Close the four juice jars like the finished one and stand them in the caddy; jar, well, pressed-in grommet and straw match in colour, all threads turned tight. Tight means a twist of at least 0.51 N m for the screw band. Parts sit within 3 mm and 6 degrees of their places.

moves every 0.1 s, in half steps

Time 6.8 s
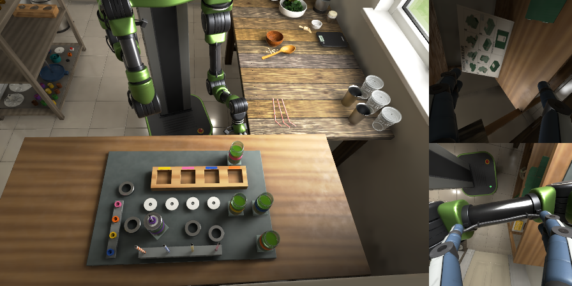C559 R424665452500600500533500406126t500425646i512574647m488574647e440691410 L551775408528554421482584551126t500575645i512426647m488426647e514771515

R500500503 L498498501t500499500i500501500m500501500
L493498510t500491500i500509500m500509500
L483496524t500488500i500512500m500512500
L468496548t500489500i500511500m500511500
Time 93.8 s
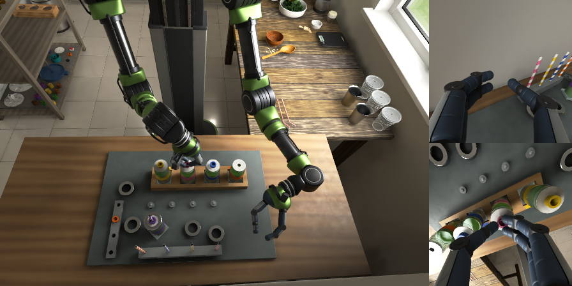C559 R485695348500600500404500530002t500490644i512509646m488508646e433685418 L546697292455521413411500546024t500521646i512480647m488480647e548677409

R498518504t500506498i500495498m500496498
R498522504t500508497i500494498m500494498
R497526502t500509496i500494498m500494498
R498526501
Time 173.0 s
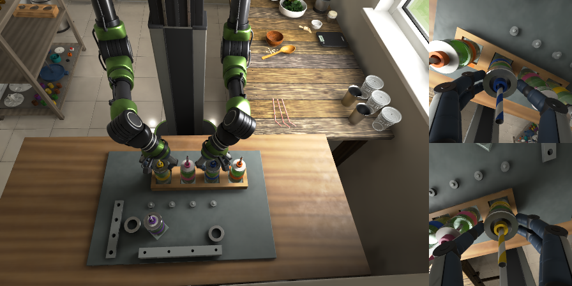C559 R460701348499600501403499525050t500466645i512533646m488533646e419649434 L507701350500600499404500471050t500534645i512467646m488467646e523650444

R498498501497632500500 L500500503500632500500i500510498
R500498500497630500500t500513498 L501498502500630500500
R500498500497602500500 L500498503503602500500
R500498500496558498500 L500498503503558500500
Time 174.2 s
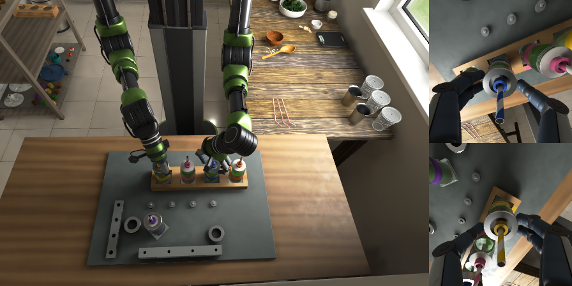C559 R460701348500600500443500583053t500464645i512535646m488535646e417651443 L507701350500600500409500542053t500536645i512466646m488465646e523647430

R498498504500390500500t500497500i500504500m500504500 L501498502500390500500t500503500i500496500m500496500
R500498503500374500500t500497500m500504500 L500498500498372501500t500503500
R501498502499368498500t500497500 L500498500498368501500
R501498502499366498500t500498500 L498498501498366501500t500502500i500498500
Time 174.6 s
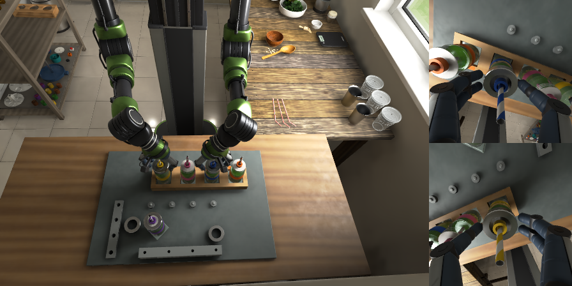C559 R460701349499600500401499515061t500460645i512538646m488539646e418649436 L507701350500600500408500461060t500539645i512462646m488462646e523650441

R500498500499366498500i500501500 L498498501498366501500
R500498500500366500500t500501500i500499500m500499500 L498498501498368501500t500499500i500501500m500501500
R500498503500396500500t500505500i500495500m500495500 L498498501498398501500t500495500i500505500m500505500
R500498503502442499500
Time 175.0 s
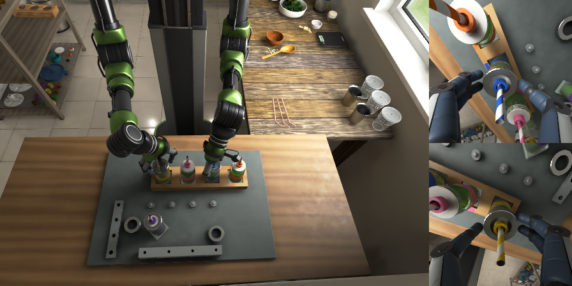C559 R460701348500600499417500444057t500462645i512536646m488537646e422646423 L507701350500600500457500410057t500537645i512464646m488463646e523651451

R500498503t500505500i500495500m500495500 L498498501497480500500t500495500i500505500m500505500
R500498503501496502500t500505500i500495500m500495500 L500500503499494498500t500496500i500505500m500501500
R500498503501526502500t500502500i500498500m500498500 L498500504500526500500i500502500m500502500
R500500500500572500500t500507499i500495499m500495499 L498500504500572500500t500493499i500505499m500506499
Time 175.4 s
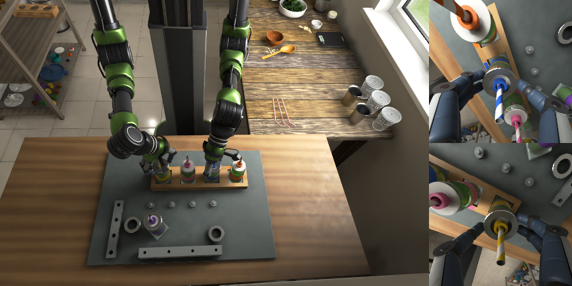C559 R460701348500600500415500448052t500465645i512534646m488534647e422645422 L507701350500600500454500411052t500535645i512466647m488465646e523651452

R500500500500610500500t500511498i500491499m500491499 L498500504500610500500t500488498i500509499m500510499
R498498501500628500500t500513497i500490498m500490498 L500500503500628500500t500487497
R498498501499632498500t500514497i500489498m500490498 L500500503500634500500t500486497i500510498m500510498
R498498501497634500500 L500500500498634501500i500510498
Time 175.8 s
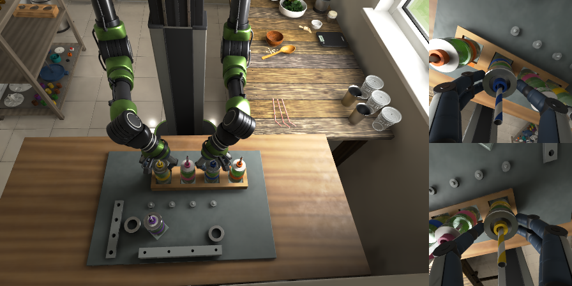C559 R460701348500600501403499523050t500466645i512533646m488533646e419649433 L507701350501600500405501469050t500534645i512467646m488466646e523650444

R498498501497632500500m500490498 L498500501498634501500
R501498502497630500500 L501498502500630500500
R501498502499604498500t500507499i500495499m500495499 L500498503501604502500t500493499i500505499m500505499
R501498502499560498500t500499500i500499500m500500501 L500498503503560500500t500501500i500501500m500500501
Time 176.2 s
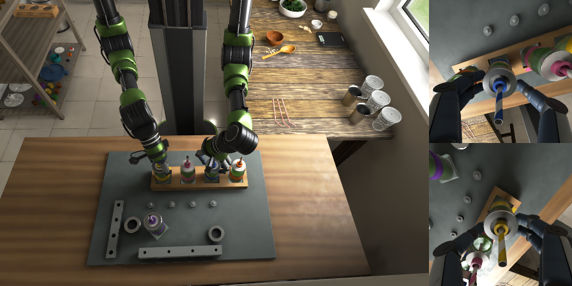C559 R460701348500600500442500582050t500466645i512534646m488533646e417650442 L507701350500600499408500540051t500534645i512466646m488466646e523647431

R501498502500498500500t500498500i500501500m500501500 L500498503501498502500t500502500i500499500m500499500
R501498504498438501500t500497500i500503500m500503500 L500498503500438500500t500503500i500497500m500497500
R501498504498396501500t500497500i500504500m500504500 L500498503500394500500t500503500i500496500m500496500
R500498503500374500500t500497500i500504500m500504500 L498498501500374500500t500503500i500496500
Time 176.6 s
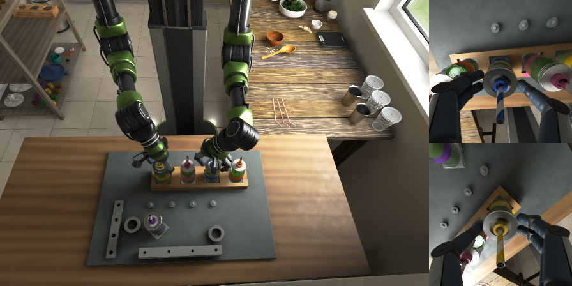C559 R460701348499600500422499563056t500463645i512536646m488536647e418650441 L507701350500600500401500513056t500537645i512464646m488464646e524648435

R501498502500368500500t500497500 L500498500500368500500
R500498500500366497500t500498500 L500500500498366501500t500502500i500498500m500498500
R500498500500366497500 L500500500498366501500
R500498500502366499500i500501500m500501500 L498498501498366501500
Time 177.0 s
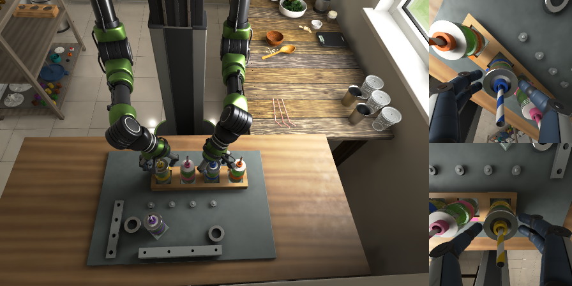C559 R460701348500600500403500475061t500460645i512539646m488539647e420648430 L507702350500600501430501428061t500539645i512461646m488461647e523651447

R500498503500392500500t500505501i500495501m500495500 L498496501498392501500t500495501i500505500m500505500
R500498503500438500500
R500498503500476500500i500495500 L498498501497478500500
R500498503500494500500t500505500i500495500m500495500 L500500503499494498500t500495500i500505500m500505500
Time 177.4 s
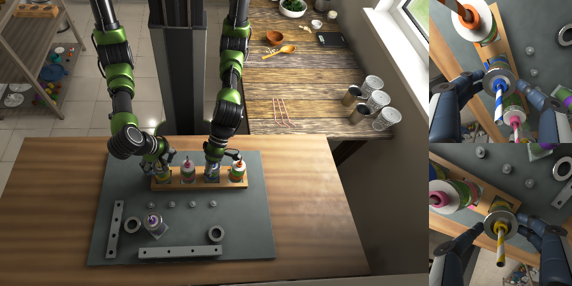C559 R460701348500600499419500441054t500464646i512535647m488535647e422645422 L507701350500600500461500408054t500535646i512465646m488464647e523651452

R500498503500522500500i500497499m500498499 L498500504500522500500t500498500i500501500m500502500
R500500500500566500500t500508498i500493499m500494499 L498500504500566500500t500493498i500505499m500505499
R500500500500608500500t500513497i500490498m500490498 L498500504500606500500t500488497i500509499m500509499
R498498501500628500500 L500500503500628500500t500486496i500510498m500510498
